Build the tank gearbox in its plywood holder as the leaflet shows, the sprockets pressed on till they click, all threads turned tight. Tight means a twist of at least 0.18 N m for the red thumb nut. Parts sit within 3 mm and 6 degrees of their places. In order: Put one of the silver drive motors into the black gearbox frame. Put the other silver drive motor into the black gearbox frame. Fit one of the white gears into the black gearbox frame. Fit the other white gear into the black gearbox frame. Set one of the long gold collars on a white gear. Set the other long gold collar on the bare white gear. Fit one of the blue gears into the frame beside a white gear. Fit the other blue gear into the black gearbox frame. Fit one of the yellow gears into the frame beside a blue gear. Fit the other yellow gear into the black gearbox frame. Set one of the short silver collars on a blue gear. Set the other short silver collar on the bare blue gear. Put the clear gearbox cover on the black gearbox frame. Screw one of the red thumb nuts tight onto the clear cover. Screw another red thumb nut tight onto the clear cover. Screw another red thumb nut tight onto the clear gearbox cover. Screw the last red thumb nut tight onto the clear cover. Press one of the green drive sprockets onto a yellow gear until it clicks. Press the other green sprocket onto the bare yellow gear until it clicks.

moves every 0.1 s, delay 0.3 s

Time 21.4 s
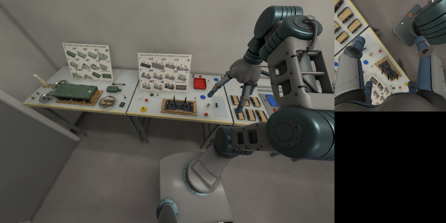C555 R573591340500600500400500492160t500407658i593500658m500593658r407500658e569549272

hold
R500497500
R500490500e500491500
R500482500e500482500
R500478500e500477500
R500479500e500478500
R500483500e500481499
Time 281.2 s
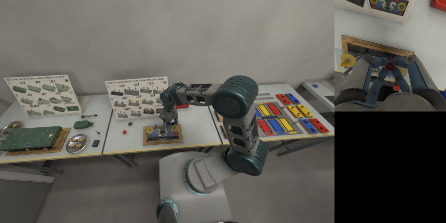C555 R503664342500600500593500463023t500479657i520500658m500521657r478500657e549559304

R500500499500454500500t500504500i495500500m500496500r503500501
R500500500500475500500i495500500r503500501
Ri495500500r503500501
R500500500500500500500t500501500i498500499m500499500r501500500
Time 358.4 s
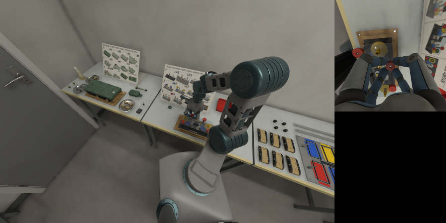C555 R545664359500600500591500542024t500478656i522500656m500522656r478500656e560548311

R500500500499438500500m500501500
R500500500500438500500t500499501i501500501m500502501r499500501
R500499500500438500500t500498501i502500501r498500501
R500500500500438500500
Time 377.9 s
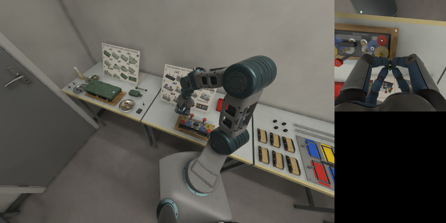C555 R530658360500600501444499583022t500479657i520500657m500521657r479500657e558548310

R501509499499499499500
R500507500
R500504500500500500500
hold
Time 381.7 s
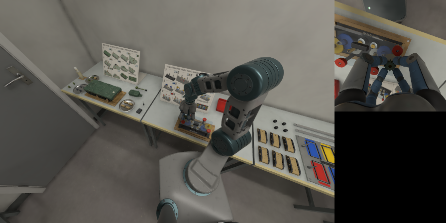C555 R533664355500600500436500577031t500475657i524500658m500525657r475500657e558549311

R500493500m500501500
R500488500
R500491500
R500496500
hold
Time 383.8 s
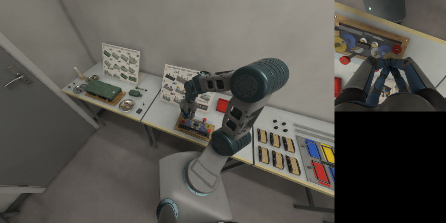C555 R533661355500600500436500577005t500488658i511500659m500512659r488500658e560548308

R500507500t500506496i490500495m500489495r510500495
R500511500t500508495i488500494m500487494r512500494
R501514499t500511495i484500492m500483492r516500492
R501516499t500512494i482500491m500482490r517500491
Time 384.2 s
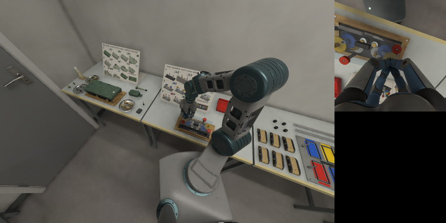C555 R533661356500600500436500577003t500489658i510500659m500511659r490500659e559548309

R501518499
Ri483500491
Rm500483491
hold
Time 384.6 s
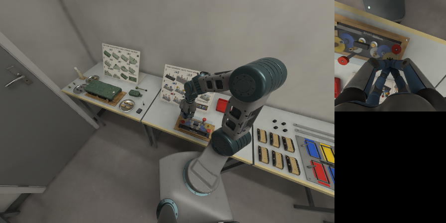C555 R532662357499600501436499577001t500490658i510500659m500510659r490500659e559548310

hold
R501509499
R501501499
R501500499t500504496i491500494m500491494r508500494
R501500499t500492499i506500498m500506498r494500498
R501500500500500500500t500484499i516500498m500515498r484500498
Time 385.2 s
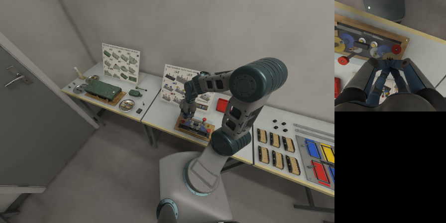C555 R533661356500600500436500577001t500490658i510500659m500510659r490500659e559548308

Rt500485500i516500499m500516499r484500500
R500500500m500512500
hold
Rr498500500
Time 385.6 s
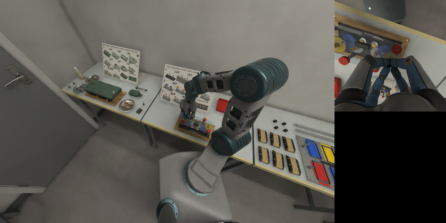C555 R533661356500600500436500577025t500477657i521500657m500521657r479500657e559548309

R500499500
R499491501
R499482504500498500500
R498473510500487500500
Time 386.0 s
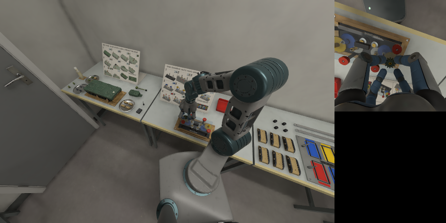C555 R533661355500600500436500577035t500473657i527500657m500527658r473500658e560548308

R497466515500475500500
R496463518500465500500
R496462519500460500500
R496462520500459500500
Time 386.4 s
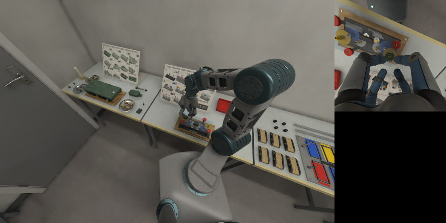C555 R532650359500600500423500564035t500473657i527500657m500527658r473500658e561547305

R495461520500458499500
R495461520500458499500
R495462520500458500500
R496462520500458500500
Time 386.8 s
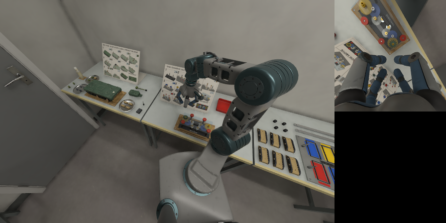C555 R530634367500600500401500511035t500473657i527500657m500527658r473500658e561547306

R496463520500460500500
R496471519500468500500
R496481517500477500500
R498491511500488500500
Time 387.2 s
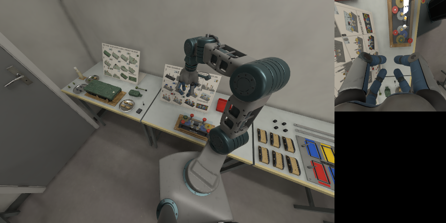C555 R529618375500600500412500453035t500473657i527500657m500527658r473500658e559548310

R499497504
hold
hold
hold
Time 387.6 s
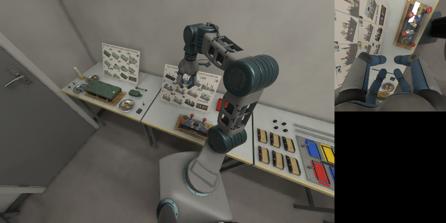C555 R528613380500600499423499436035t500473657i527500657m500527658r473500658e557549314

hold
R499501500
hold
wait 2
B501500499
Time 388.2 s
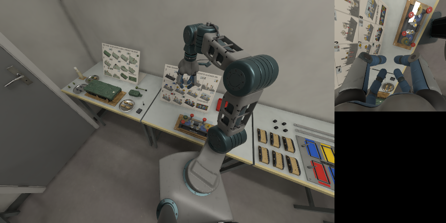C555 R527613380500600500423499436035t500473657i527500657m500527658r473500658e557549314

B505500491
B513500475
R502501502 B522499457
B530498444
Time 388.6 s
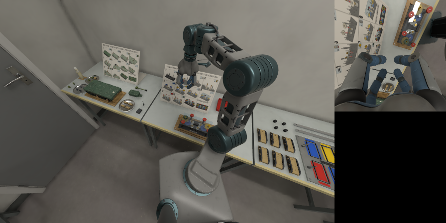C555 R527613380500600500423500436035t500473657i527500657m500527658r473500658e557548315

B534498437
B535498436
B534498439
B530498447
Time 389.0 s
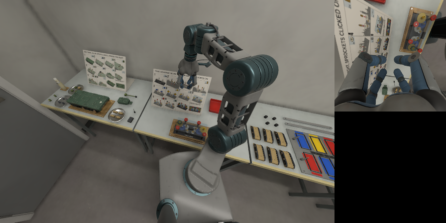C555 R528613380500600500423500436035t500473657i527500657m500527658r473500658e555549313

B523499460
B514499476
R499499498
R498499498
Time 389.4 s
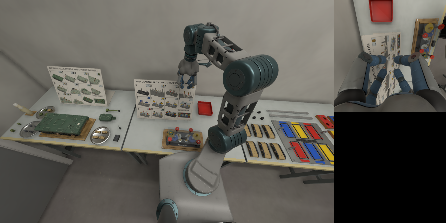C555 R528613380500600499423499436035t500473657i527500657m500527658r473500658e556549313

hold
hold
hold
hold
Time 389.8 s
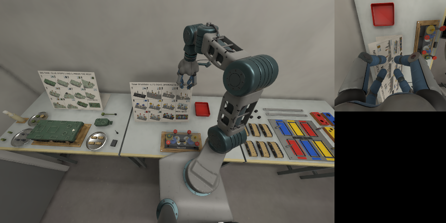C555 R527613380500600500423499436035t500473657i527500657m500527658r473500658e557549314

R497500508
R493500518
R487500530500500499500
R484500538
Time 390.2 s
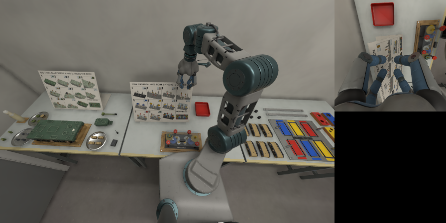C555 R527613381500600500423499436035t500473657i527500657m500527658r473500658e556549315

R482500542
R483501542e471515537
R483504542e463513535
R481512544e458514535
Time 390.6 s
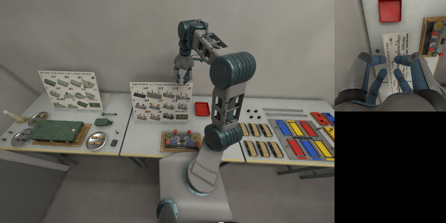C555 R521613396500600499423500436035t500473657i527500657m500527658r473500658e547554329

R482526539e468515530
R488542525e485512518
R496551511e497506507
R500555503
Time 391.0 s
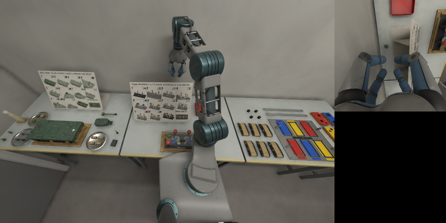C555 R514618413500600499423500436035t500473657i527500657m500527658r473500658e533561344

R500557501
R500557500
R501556499
R500556499
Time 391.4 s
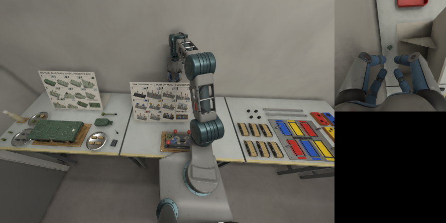C555 R512640416501600499423500436035t500473657i527500657m500527658r473500658e532564348

R499552499
R500543500
R501532500
R501522500
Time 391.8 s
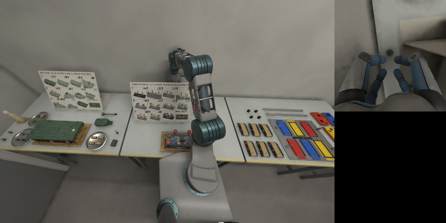C555 R512663416501600499423500436035t500473657i527500657m500527658r473500658e531569353

R500513500
R500506500
hold
hold
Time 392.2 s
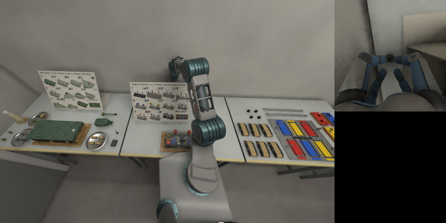C555 R512674416500600499423500436035t500473657i527500657m500527658r473500658e530573356

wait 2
R500508500
R499516501
R499520501
R500519500
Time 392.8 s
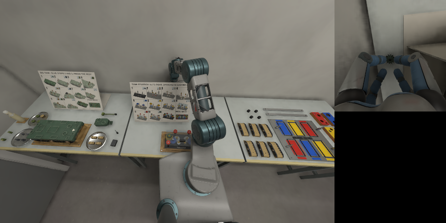C555 R512674416500600500423500436035t500473657i527500657m500527658r473500658e530574356

R501516499
R500511500
R500506500
Rt500505500i496500500m500495500r504500500
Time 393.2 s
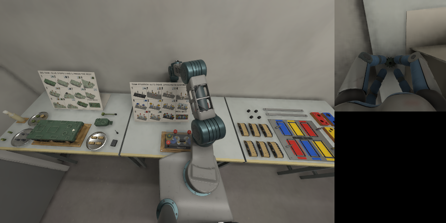C555 R512682416500600500423500436035t500473657i527500657m500527658r473500658e529578359

hold
R500503500500500500500i496500500r504500500
Rt500505500i496500500m500495500r504500500
Ri496500500m500496500r504500500
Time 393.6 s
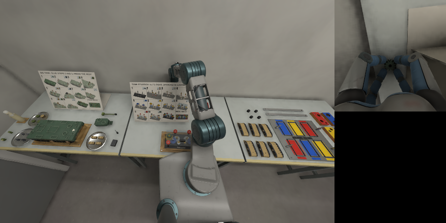C555 R512684417500600500423500436031t500475657i525500657m500525657r475500657e529578359

Rt500499500i501500500m500500501r502500500
Rt500502499i496500498m500496498r504500498
Rt500505497i491500496m500491496r509500496
R501502500t500508496i487500494m500488494r511500494
R501495499i488500495
R501485499
R500469500
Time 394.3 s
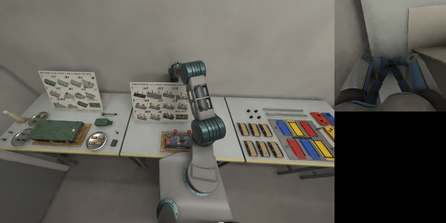C555 R512684417500600500423500436022t500479657i522500657m500521657r479500657e529578359

R500457500
R500449500
R500445500
R500443501
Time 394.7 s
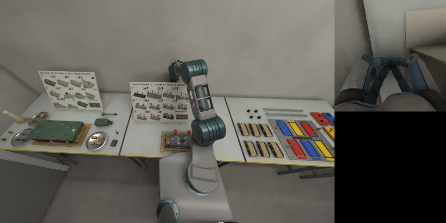C555 R512675416500600500423500436022t500480656i521500657m500520657r479500656e530573355

R500443500
R500443500
R499443500
R499443500
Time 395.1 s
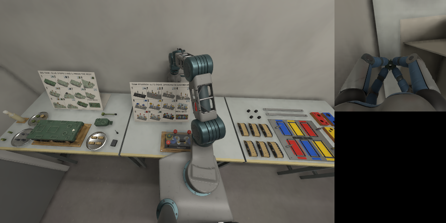C555 R512652416500600500423500436022t500480656i521500657m500520657r479500656e532565349

R500443500
R500443498
R500447493
R499463476
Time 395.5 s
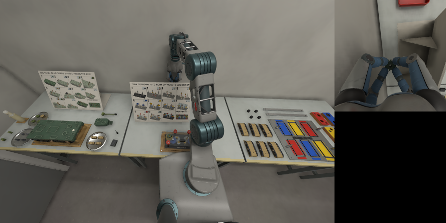C555 R512628416500600500423500436022t500480656i521500657m500520657r479500656e531562346

R499481459
R501499448
R501512446e522477450
R502519446
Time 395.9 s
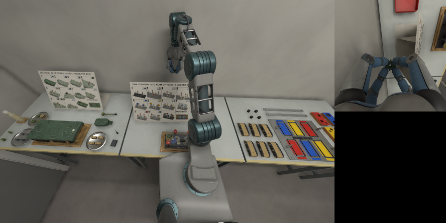C555 R512610409500600500423500436022t500480656i521500657m500520657r479500656e533556338

R504518445
R510518446499502500500
R516519449499504500500
R524518452499506500500
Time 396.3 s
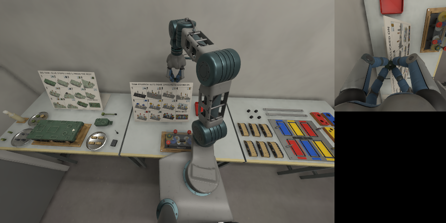C555 R513614387500600501423501436022t500480656i521500657m500520657r479500656e542548318

R528518454499507500500
R530518454499507500500
R531518455499507500500
R532518455499507500500
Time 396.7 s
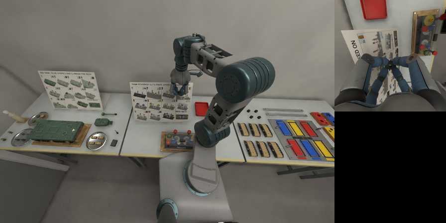C555 R520622366500600501419501441022t500480656i521500657m500520657r479500656e553546299

R531518456498507500500
R527519462498506500500
R523520468499505500500e526510474
R519523474499504500500e535499490
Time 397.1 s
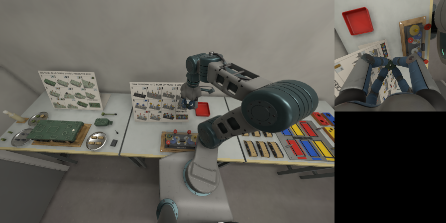C555 R534630348500600501413501450022t500480656i521500657m500520657r479500656e565550281

R514530481499503500500e531487508
R509536487e517482518
R503537492e502486521
R501536496e493491522
